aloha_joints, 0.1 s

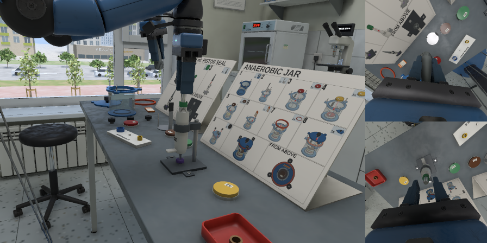R joints -15 26 86 0 -111 15, 563 -85 210, 0 0 -100, 0 100 0, 36. L joints 6 18 106 -1 -114 129, 550 272 264, 18 4 -98, -68 -72 -15, 25. Torso joints 801. Base. Camera 402 -701 304, 24 93 -27, 97 -24 5
[0.111, 0.322, 1.858, -0.020, -1.995, 2.254, 0.26, -0.264, 0.445, 1.494, -0.001, -1.938, 0.262, 0.39, 0.801, 0.000, 0.000, 0.000]

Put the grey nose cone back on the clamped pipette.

[0.005, 0.320, 1.864, -0.026, -2.000, 2.357, 0.00, -0.240, 0.447, 1.561, -0.003, -1.982, 0.238, 0.39, 0.801, 0.000, 0.000, 0.000]
